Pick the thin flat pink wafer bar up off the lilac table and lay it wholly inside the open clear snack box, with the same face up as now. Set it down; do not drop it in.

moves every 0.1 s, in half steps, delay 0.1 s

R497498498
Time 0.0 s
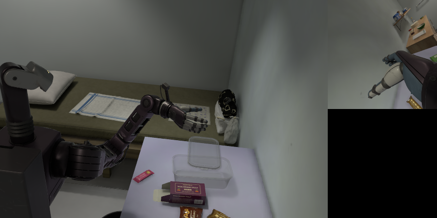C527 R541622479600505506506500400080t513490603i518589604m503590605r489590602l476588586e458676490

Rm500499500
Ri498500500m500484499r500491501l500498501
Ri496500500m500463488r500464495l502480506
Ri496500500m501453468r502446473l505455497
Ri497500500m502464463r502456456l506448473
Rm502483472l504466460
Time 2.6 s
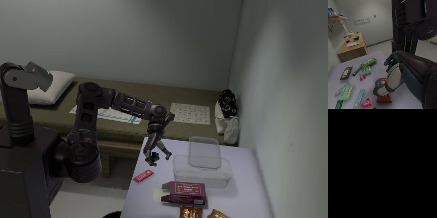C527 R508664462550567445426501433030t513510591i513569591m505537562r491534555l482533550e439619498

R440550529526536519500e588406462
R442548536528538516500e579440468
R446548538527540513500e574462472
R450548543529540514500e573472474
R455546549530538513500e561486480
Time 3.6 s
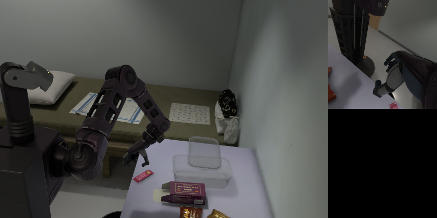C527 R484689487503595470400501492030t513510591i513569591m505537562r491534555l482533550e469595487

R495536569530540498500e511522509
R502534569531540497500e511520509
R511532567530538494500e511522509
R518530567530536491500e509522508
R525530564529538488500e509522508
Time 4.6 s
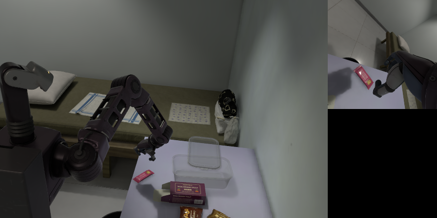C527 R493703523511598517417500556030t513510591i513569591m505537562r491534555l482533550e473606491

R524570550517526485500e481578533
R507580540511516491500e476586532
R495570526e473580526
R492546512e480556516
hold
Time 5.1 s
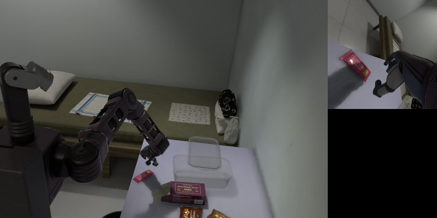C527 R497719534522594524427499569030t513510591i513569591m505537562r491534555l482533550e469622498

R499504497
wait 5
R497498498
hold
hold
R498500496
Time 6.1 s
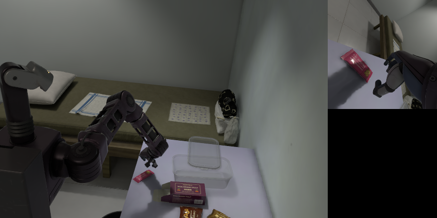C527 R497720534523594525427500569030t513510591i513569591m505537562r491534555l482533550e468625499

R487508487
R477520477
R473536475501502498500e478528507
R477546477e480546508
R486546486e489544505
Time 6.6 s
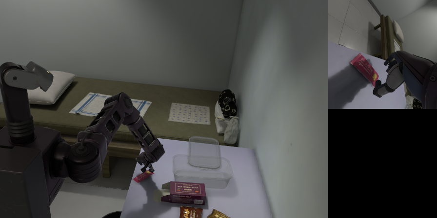C527 R493726530524594525428500569030t513510591i513569591m505537562r491534555l482533550e466628499

R493540493e496538502
R497534498
R498526499
R498514499500500500500
hold
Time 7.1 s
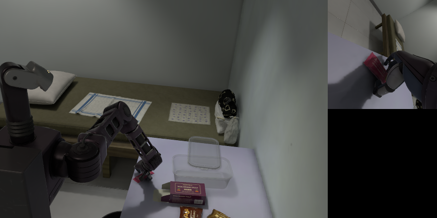C527 R492735529524594525428500569030t513510591i513569591m505537562r491534555l482533550e464637500

R498502499
Rt500499500
hold
Rt501506499i500495500
Rt501505499
Rt501505500
Rt501503500i501495500
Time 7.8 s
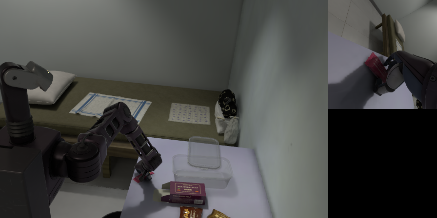C527 R491735529523594525428500569024t513514590i513565591m505537562r491534555l482533550e464638500

hold
Ri500495500
Rt500502500i500496500
Rt500498500i500500501
Rt500501500i500498500m500500499r500500499l500500499
Ri500497499m500500497r500500497l500500498
Rt500504499i500496499l501500498
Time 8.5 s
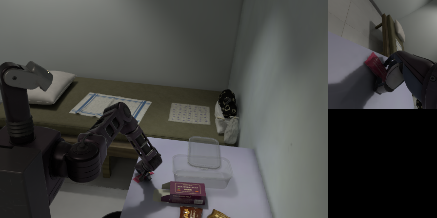C527 R491735529523594525428500569020t513516590i514561591m505537561r491534554l482533549e464638500

Rt501504499i501495499m500500497l501500498
Rm500500497r500500498l501500498
Rr500500498
Rt500503500m500500497r500500498l500500498
R499498497
R503484499m500500498r500501498l500500498
R508464498
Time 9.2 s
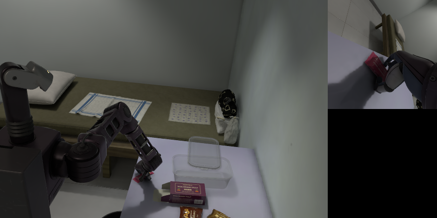C527 R492735529523594524428500569019t514517590i514561591m505537556r492534551l482533546e464638500

R514434500t500502499i500497499l500501499
R523412498500504500500t500501499m500500501r500501500l500501500
R537404498500514500500l500501501
R550410497500522500500m500500502r500500501
R559428498500530500500i500497500
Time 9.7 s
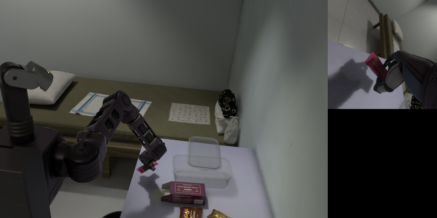C527 R497719529525594524431500572019t514517590i514561591m505537556r492535549l482534545e464624499

R560448499500538500500
R558470500500540500500
R553482499500540500500
R550488500500538500500
R549492499500538500500
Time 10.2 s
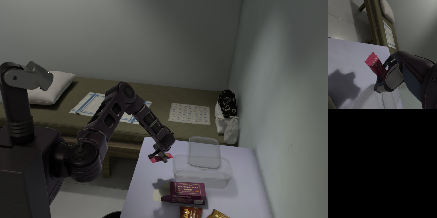C527 R513707528530594515457500590019t514517590i514561592m505537557r492535550l482534545e468616497

R549498499501540498500
R548502500501540498500
R545502501500538500500
R546502499498538499500
R549502499498540499500
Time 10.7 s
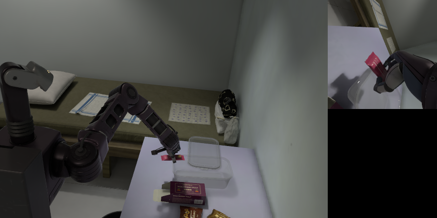C527 R526707528533594503490500600019t514517590i514561592m505537557r492535550l482534545e471617496

R549502499501540498500e519508496
R548502500501540498500
R548502500501538498500t500502500i501496499
R550500500500538500500t500501500
R549502499500536500500
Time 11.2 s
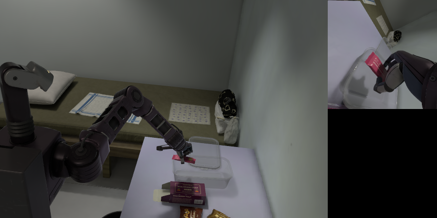C527 R539708528533594491526500597019t514517590i514561592m505537557r492535550l482534545e475619495

R540500498501530498500e519516496
R527500499501522498500r500500501e510516499
R514498500501512498500e504512501
Re503504499
hold
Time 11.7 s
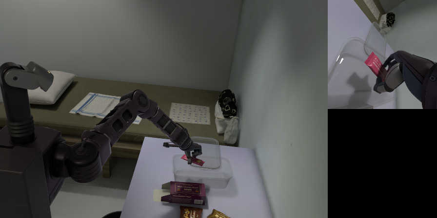C527 R548708528530594484548500588019t514517591i514560592m505537557r492535551l482534545e480621494

R497498498500500500500
hold
R498498499
hold
hold
R497520498e492530509
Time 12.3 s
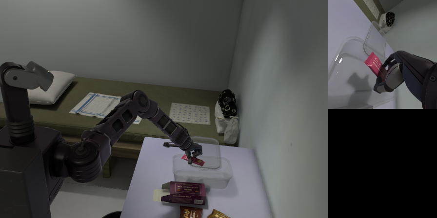C527 R548708528530594484548500588019t514517591i514560592m505537557r492535551l482534545e481621494

R499546497e489556512
R499572497e495580511
R501582498
R501584498e501590498
R501578498e497588493
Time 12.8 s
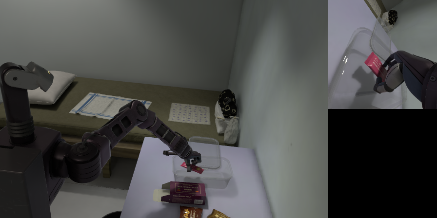C527 R549722528530594484548500588019t514517591i514560592m505537557r492535551l482534545e479635496

R499558497e500570493
R497536498e499546494
R498514499
hold
hold
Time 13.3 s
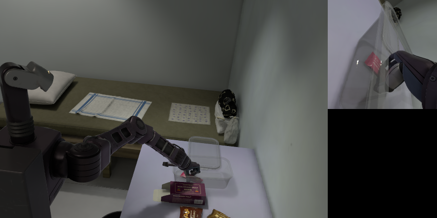C527 R549735528530594484548500588019t514517591i514560592m505537557r492535551l482534545e479650494

R499502497i500498499
Rt500501500i500499500
Rt500499500i500501500
Rt500496500i500503500
Rt500494500i500505500
Rt498493500i499507500m500500502r500500502l500499502
Rt498494501i499508501m500500504
Rt499495500m500500504l500499503
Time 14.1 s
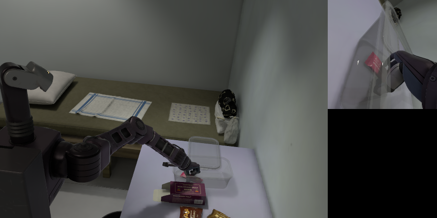C527 R549735528530594484548499588025t513513590i514565591m505537557r492535551l482534546e479650494

R499498497i499504500m500500503r500500502
R499484497t501498500i499502500m500500502r500499503l501500503
R498462499t501504500i500496500r500499501l501500501
R498430499t501506499i501493499m500500497r500500498l500500498
R497406498m500500497l500500498
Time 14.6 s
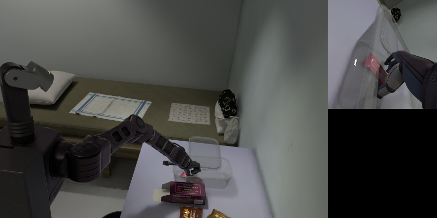C527 R549732528530594484548500588031t512509591i513570591m505537562r492534555l482533550e478647495

R495394497t501499500i500501500m500500501r500500501l500500501
R491390492r500500502l500500501
R479396477l500500501
R462408460t500499500r500500501l500500501e458412498
R448424444
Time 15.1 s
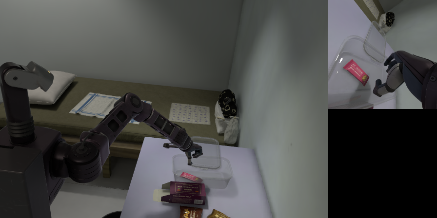C527 R547706526530594485548499588028t513511591i513567591m505537562r492534555l482533549e473625497

R443438441
R454456450e458454494
R467470463e482456488
R482486481e497472491
hold
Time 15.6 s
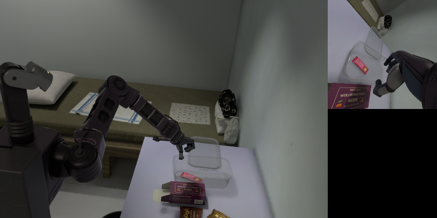C527 R536692514530594485548499588028t513511591i513568591m505537562r492534555l482533550e461609496

R497500498
hold
hold
hold
hold
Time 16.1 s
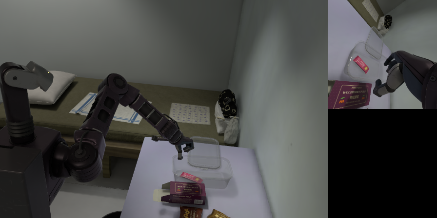C527 R535691513530594484548500588028t513511591i513568591m505537562r492534555l482533550e461608495

hold
hold
hold
hold
hold
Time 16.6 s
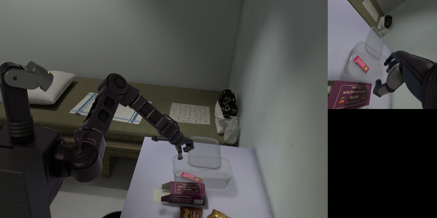C527 R535691513530594484548500588028t513511591i513568591m505537562r492534555l482533550e461608495

done
